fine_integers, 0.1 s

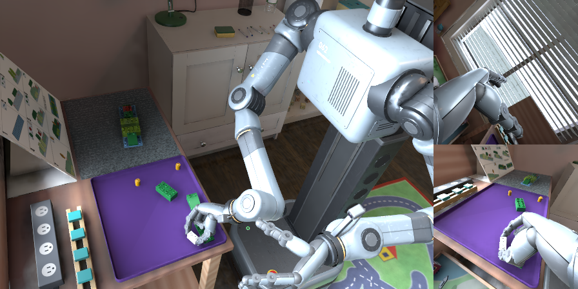R 520 106 20, 48 20 -86, 18 -98 -12, 12, tips 14 27 123, 25 67 124, 6 44 67, -13 41 60. L 498 320 296, 78 -62 2, -62 -78 8, 96, tips 17 13 122, 29 -106 123, 6 -107 125, -18 -107 121. Base. Camera 731 543 849, -34 -63 -70, -92 38 10
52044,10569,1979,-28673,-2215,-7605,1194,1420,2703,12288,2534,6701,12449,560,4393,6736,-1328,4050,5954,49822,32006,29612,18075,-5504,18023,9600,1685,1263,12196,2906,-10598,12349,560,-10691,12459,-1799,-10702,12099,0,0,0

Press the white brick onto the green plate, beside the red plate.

52051,10581,2765,-28676,-2225,-7603,0,2078,5599,11207,2335,3813,11253,560,4393,6515,-1326,4147,5756,49811,32005,29598,18078,-5505,18020,9600,1683,1261,12196,2905,-10594,12350,560,-10686,12460,-1800,-10705,12098,0,-2,-1
